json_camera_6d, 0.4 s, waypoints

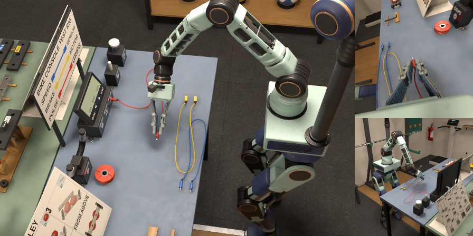R -75 43 1748, -9 98 19, -98 -12 15, 11. Base. Camera 1523, -4 -58 -81
{"arm": {"position": [-0.075, 0.043, 1.748], "rotation": [-0.171, 0.173, -0.970, -0.981, -0.125, 0.151], "gripper": 0.011}, "base": [0.000, 0.000, 0.000]}

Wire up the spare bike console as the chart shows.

{"arm": {"position": [-0.121, 0.068, 1.718], "rotation": [-0.457, 0.082, -0.885, -0.808, -0.455, 0.375], "gripper": 0.000}, "base": [0.000, 0.000, 0.000]}
